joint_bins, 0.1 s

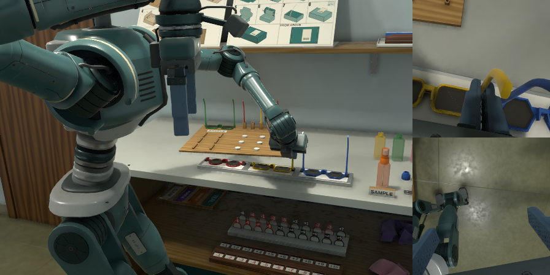R joints 36 117 -9 125 -54 100 -151, 252 -387 1199, 0 0 -100, -2 -100 0, 110. L joints 83 29 -119 86 -128 91 139, 524 293 871, 25 68 -69, 94 -35 0, 4. Torso joints 443. Base. Camera 318 -1005 1365, -6 95 -31, 100 4 -5

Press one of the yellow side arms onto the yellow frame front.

127 128 128 128 128 128 128 255 128 128 128 128 128 128 128 0 128 128 128 128
